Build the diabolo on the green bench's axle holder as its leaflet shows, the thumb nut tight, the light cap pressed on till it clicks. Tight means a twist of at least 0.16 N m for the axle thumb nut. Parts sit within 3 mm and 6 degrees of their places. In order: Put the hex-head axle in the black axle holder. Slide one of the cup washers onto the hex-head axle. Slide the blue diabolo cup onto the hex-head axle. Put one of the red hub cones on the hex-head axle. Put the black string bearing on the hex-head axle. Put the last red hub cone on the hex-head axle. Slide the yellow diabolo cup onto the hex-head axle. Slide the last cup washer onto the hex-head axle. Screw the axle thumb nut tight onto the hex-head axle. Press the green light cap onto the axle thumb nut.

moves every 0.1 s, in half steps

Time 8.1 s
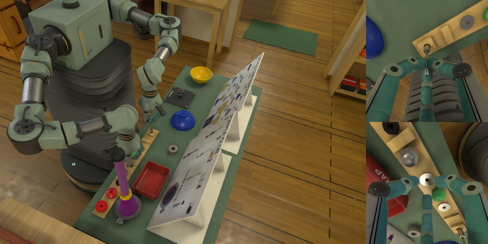C547 R464717393500600499488500599029t500477646i520511646m480511646e399652369 L481703436500600500461500408002t500509646i508495647m492496646e497637504

L512458532
L527466556
L538474579
L550478600
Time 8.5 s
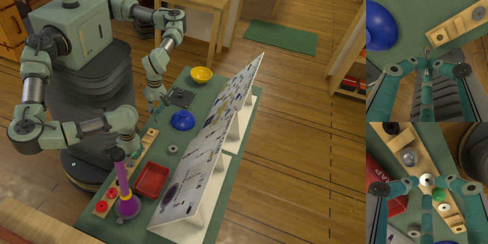C547 R464717393500600500488500599029t500477646i520511646m480511646e399652369 L486698446500600500461500408002t500509646i508495647m492496646e502632512

L556480613
L559482618e546492613
L559484618
L559484618
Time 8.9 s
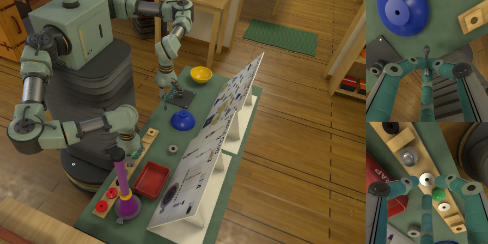C547 R464717393500600499488500599029t500477646i520511646m480511646e398652369 L497695465500600499461500408002t500509646i508495647m492496646e511630532

L559484618
L560484620
L559482618
L554484612
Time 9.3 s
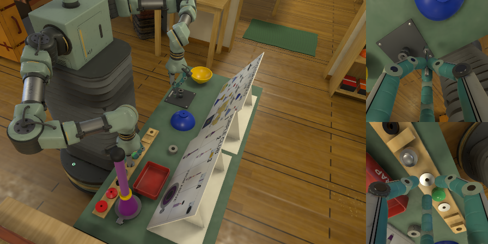C547 R464717393500600499488500599029t500477646i520511646m480511646e398652369 L508693485500600499461500408002t500509646i508495647m492496646e514627553

L548486599
L540488581
L530490561
L517492537
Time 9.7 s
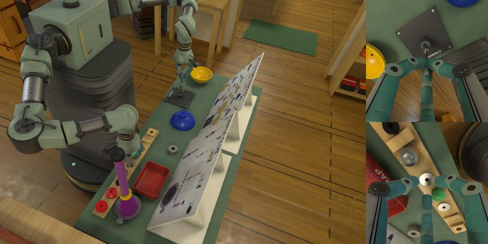C547 R464717394500600499488501599029t500477646i520511646m480511646e398652369 L514691499500600500461500408002t500509646i508495647m492496646e513626568

L507496517
hold
L499498502
hold
hold
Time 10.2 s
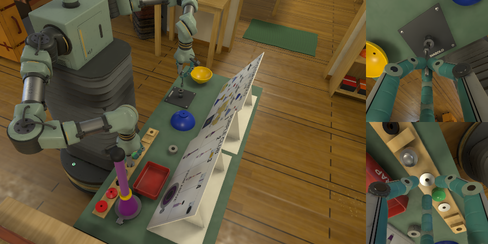C547 R464717393500600499488500599029t500477646i520511646m480511646e398652369 L515691500500600500461500408002t500509646i508495647m492496646e513625570

L497508497
L494516492
L494520492
L497516497
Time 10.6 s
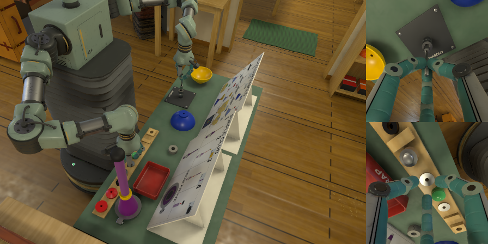C547 R464717393500600499488501599029t500477646i520511646m480511646e398652369 L515694499500600500461500408002t500509646i508495647m492496646e513627569

L497512501
L497510501
L497510501
L497508501
